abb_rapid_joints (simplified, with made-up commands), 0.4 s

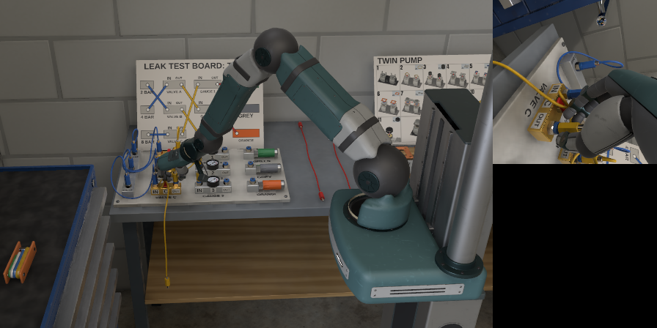R joints 43 49 102 -18 -44, 520 -441 866, -6 -51 -86, 99 -15 2, 20, tips 15 31 124, 23 65 125, 7 66 126. Torso joints 661. Base. Camera 408 1036 1797, -6 -85 -52, -100 6 0
MoveAbsJ [42.7,48.7,101.6,-18.2,-44.3], v10, fine, tool0;
g_MoveTo 19.5;
Set_thumb [15.3,30.7,124.5];
Set_index [23.3,64.5,125.4];
Set_middle [7.1,65.8,125.8];
Set_torso [660.6];
Set_base [0.0,0.0,0.0];

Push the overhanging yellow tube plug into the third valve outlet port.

MoveAbsJ [42.3,47.3,102.8,-17.4,-44.6], v20, fine, tool0;
g_MoveTo 29.1;
Set_thumb [15.3,26.7,124.5];
Set_index [23.6,70.7,125.2];
Set_middle [6.2,70.1,125.8];
